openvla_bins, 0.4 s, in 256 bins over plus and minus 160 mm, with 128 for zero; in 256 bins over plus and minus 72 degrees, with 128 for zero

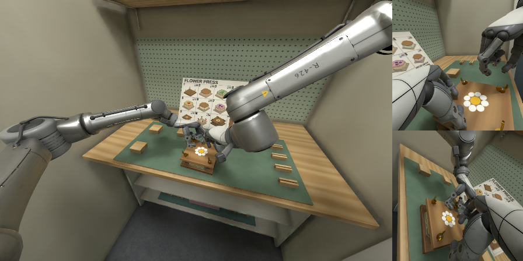R 66 82 502, 2 69 73, -49 -63 60, 24, tips 15 23 122, 17 79 123, 7 47 80, -11 43 72. L 11 63 601, 37 91 18, -89 40 -22, 11, tips 17 -32 122, 18 -71 124, 7 -47 80, -11 -44 72. Base. Head 1 34. Camera 456, 0 -83 -56

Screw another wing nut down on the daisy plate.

124 131 126 129 108 103 32 129 130 128 129 123 128 128 128 128 128 128 128 128 128 128 128 128 128 60 128 129 128 128 128 128 128 128 128 128 128 128 128 128 128 128 128
